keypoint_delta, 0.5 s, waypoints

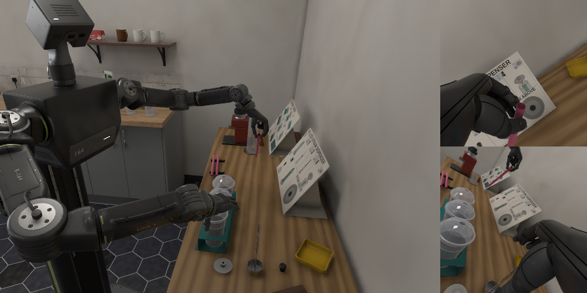R 8 543 649, 11 96 26, 65 -27 71, 81, tips 13 -12 103, 18 87 105, 3 91 105, -11 91 102, -23 88 86. L 177 471 1090, -1 98 -20, -99 2 17, 8, tips 13 -29 105, 20 -50 105, 5 -50 105, -8 -35 52, -18 -33 47. Base. Camera 808, 1 43 90, 100 -2 0

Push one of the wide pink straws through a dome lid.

R500500500t500500499i500503499m500499500r500500500l500501499 L478434462508455395491450397t500497499i500501499m500501500r500500500l500500500 B500500500
